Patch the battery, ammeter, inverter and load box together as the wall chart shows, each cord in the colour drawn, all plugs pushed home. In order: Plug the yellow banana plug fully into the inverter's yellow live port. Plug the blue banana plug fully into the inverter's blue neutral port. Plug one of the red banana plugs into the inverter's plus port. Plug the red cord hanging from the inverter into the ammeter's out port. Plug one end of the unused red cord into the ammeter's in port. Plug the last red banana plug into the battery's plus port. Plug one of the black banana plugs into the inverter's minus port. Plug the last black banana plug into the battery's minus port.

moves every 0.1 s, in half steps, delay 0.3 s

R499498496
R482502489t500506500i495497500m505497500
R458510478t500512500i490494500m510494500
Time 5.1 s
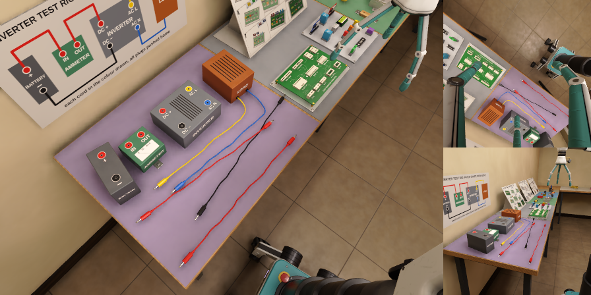C563 R596623374500600500447500415175t500404700i583548700m417548700e681556348

R435516469t500512500i490494500m510494500
R424518465t500511500i491495500m509495500
R437514469t500511500i490495500m510495500
R462508477t500511500i491495500m509495500
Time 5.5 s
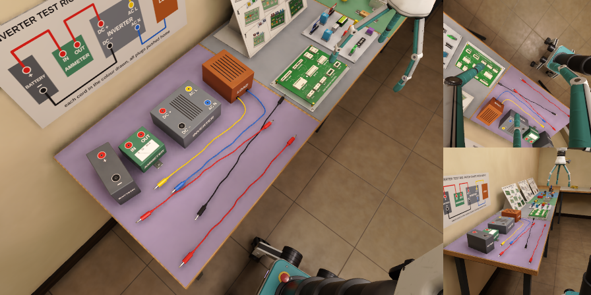C563 R593624372500600500447500415160t500414700i575543700m425543700e679556349

Rt500511500i491495500m509495500
Rt500511500i491494500m509494500
Rt500511500i491494500m509494500
Rt500511500i490494500m510494500
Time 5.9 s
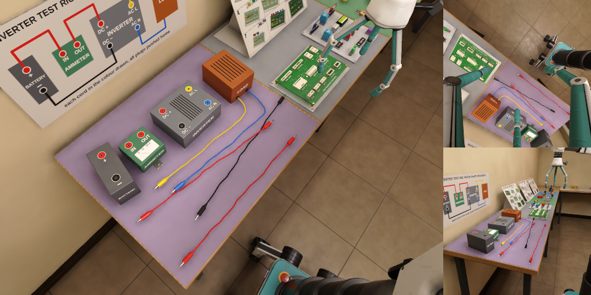C563 R583627367500600500447500415130t500430700i562536700m438536700e671559358

Rt500511500i490495500m510495500
Rt500511500i490495500m510495500
R499496496t500512500i490494500m510494500
R499494494t500512500i490494500m510494500
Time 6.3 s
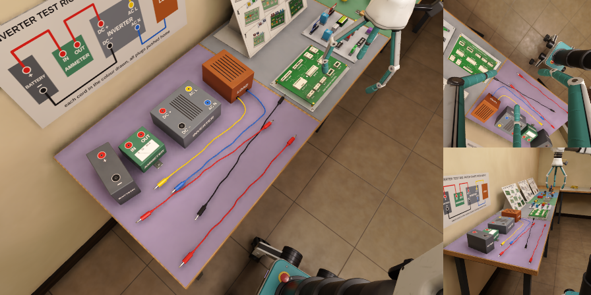C563 R583627367500600500447500415104t500443700i551529700m449529700e671559358

Rt500512500i490494500m510494500
Rt500512500i489494500m511494500
Rt500512500i489494500m511494500
Rt500513500i489494500m511494500
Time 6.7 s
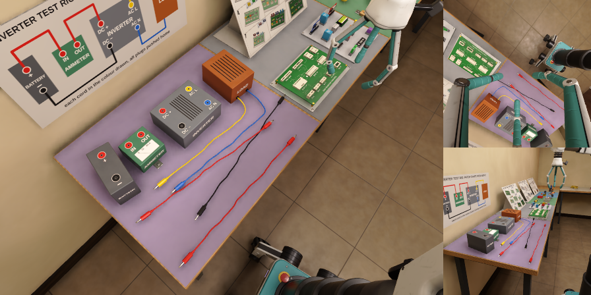C563 R583626367500600500447500415070t500460700i537521700m463521700e671559358

Rt500513500i489494500m511494500
Rt500506500i490494500m510494500
Rt500504500i495497500m505497500
R493498493498496502500t500503499i498498499m502498499
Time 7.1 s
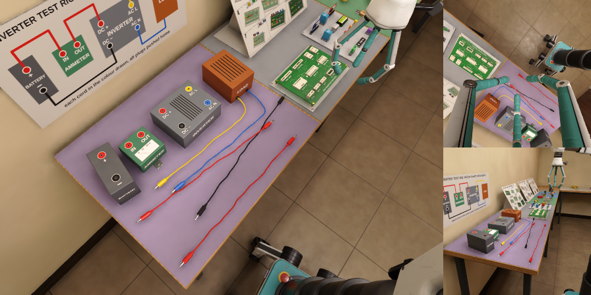C563 R583626367500600500447500415038t500477700i523514700m477514700e671559358

R483500484495492505500t500501500i499499500m501499500
R472504472489484510500
R458506460484478515500
R444506448479470519500
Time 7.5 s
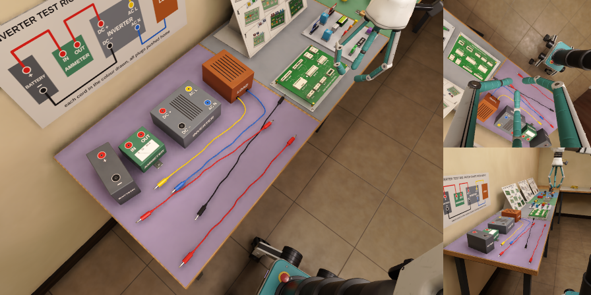C563 R582626366499600499448499415026t500482699i517510699m483510699e671560359

R430502436475464524500
R418498423472460530500
R408492413467456537500
R399484404464454544500
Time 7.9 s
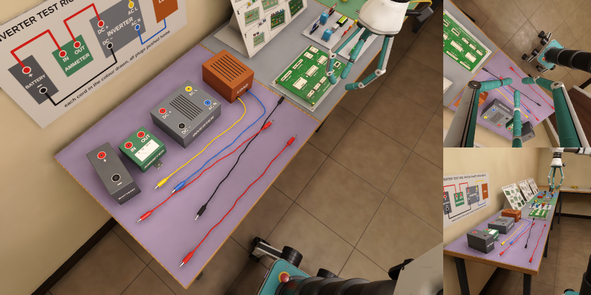C563 R573628358491599487463484408026t500481700i517510700m483509700e668561361

R390474401463454550500
R384462398462456556500
R380450401461460563500
R375440406462464568500
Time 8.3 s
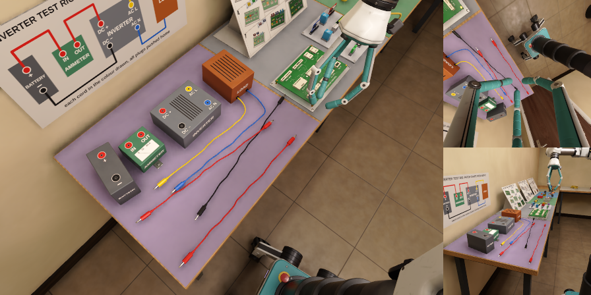C563 R556625341476590463494461408026t500481700i517509700m483509700e662564366

R370434418464472570500
R367430433466482572500
R361434452470492571500
R360444472474504567500
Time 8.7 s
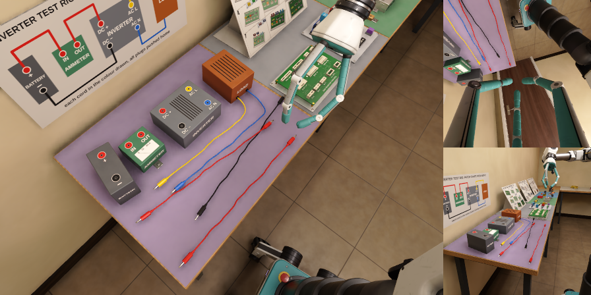C563 R535615323458566438531446422026t500481700i517509700m483509700e653569371

R357462493481514560500
R356486514488524552500e437514526
R357516530496532541500e435506524
R352546549504542530500e425504523
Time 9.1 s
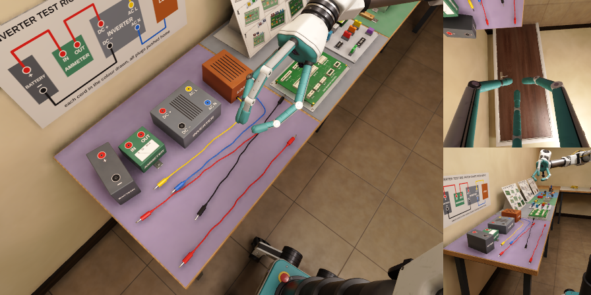C563 R513604317442539428551449431026t500481700i517509700m483509700e645574375

R348576563512550514500e416510523
R359582572514554496500e418512518
R377572571511556480500
R397558566507554469500e425506511
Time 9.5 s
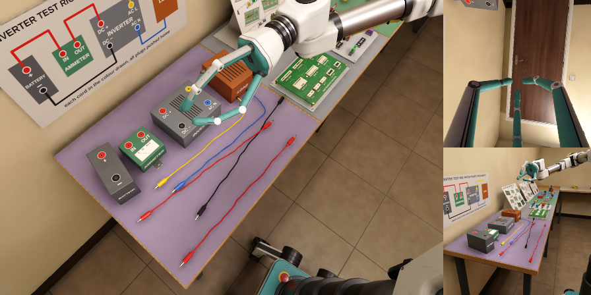C563 R484607324422521441547459422026t500481700i517509700m483509700e629578380

R416550557504552461500e427500509
R438550542503546455500e426494507
R461558524502538449500e428492505
R485564506504532445500e428486503
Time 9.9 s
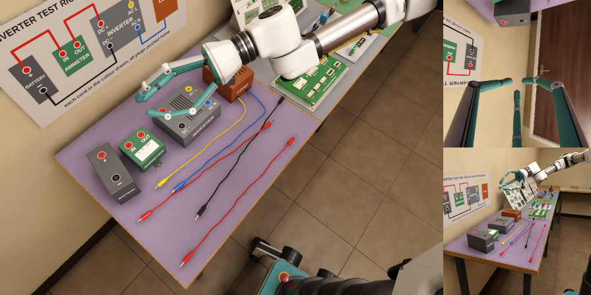C563 R466618336412532465521459411026t500481700i517509700m483509700e618579382

R509568491505524441500e429482501
R529568477507516438500e431480498
R548566467509508438500e435482496
R562560458511502438500e439480495
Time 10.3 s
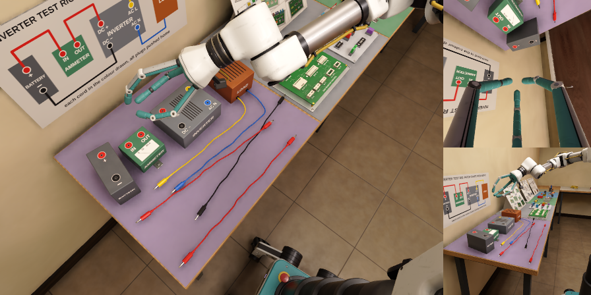C563 R460632341422561485487460409026t500481700i517509700m483509700e602578383

R572550457511498438500e438478493
R578540456511494440500e442478493
R581530458512492444500e448482492
R583522459510488448500e454486491
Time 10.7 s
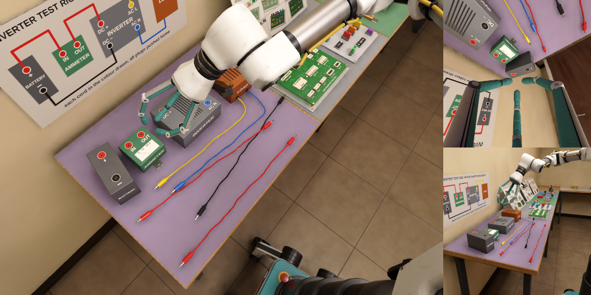C563 R471644336447585491472473408026t500481700i517509700m483509700e591575382

R579512464509488452500e458486490
R574506469508486458500e469488493
R565500472509488464500e473488494
R557498477507488469500e475488494
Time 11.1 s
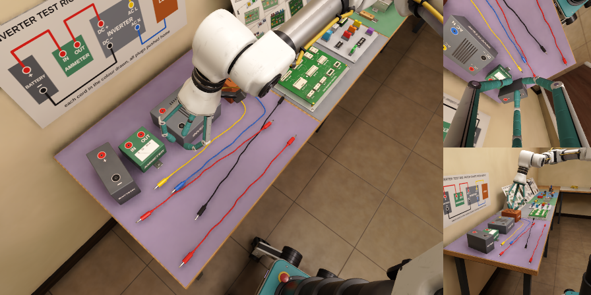C563 R486650331475597495471488405026t500481700i517509700m483509700e583572380

R546494483506490475500e481494495
R535494489505492481500e487496496
R525496490504494487500
hold
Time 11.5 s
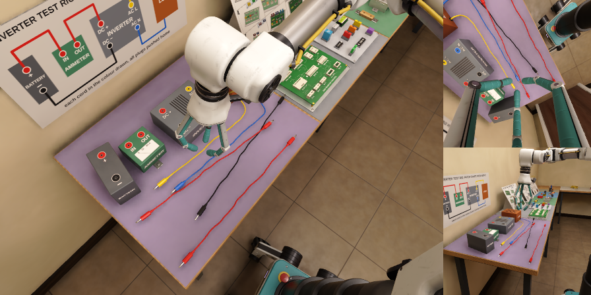C563 R497650327494600498477497403026t500481700i517509700m483509700e578570379

hold
R502498498500500498500
hold
hold
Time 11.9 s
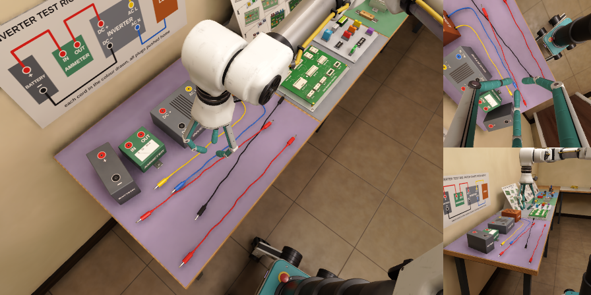C563 R501650327499600500479500402026t500481700i517509700m483509700e576570378

hold
B500502498
B501512490
B503528478
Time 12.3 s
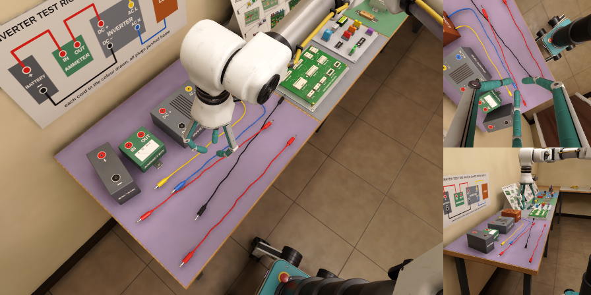C563 R501650327500600500479500402026t500481700i517509700m483509700e576570378

B506542467
B507548462
B506546463
B504535471
